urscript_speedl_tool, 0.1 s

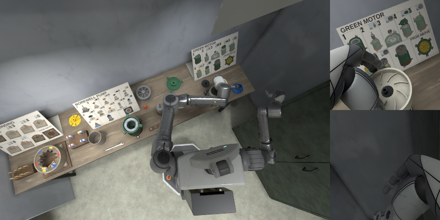R 728 1145 473, -17 64 75, 98 0 22, 21, tips 14 25 134, 16 77 136, 7 47 80, -11 43 71. L 403 1196 546, 32 94 11, 31 0 -95, 84, tips 10 -1 134, 26 -101 136, 7 -101 135, -11 -46 60. Base. Camera 1436, -1 96 28, 100 1 0

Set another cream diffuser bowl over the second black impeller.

speedl(in_tool([0.000, 0.000, 0.000, 0.00, 0.00, 0.00]), a=5) # right
rq_move(203) # right
set_thumb([0.000, 0.000, 0.000]) # right
set_index([0.000, 0.000, 0.000]) # right
set_middle([0.000, 0.000, 0.000]) # right
set_ring([0.000, 0.000, 0.000]) # right
speedl(in_tool([-0.031, 0.001, 0.060, 0.00, 0.00, 0.00]), a=5) # left
rq_move(85) # left
set_thumb([0.000, 0.000, 0.000]) # left
set_index([0.000, 0.000, 0.000]) # left
set_middle([0.000, 0.000, 0.000]) # left
set_ring([0.000, 0.000, 0.000]) # left
set_base([0.000, 0.000, 0.00])
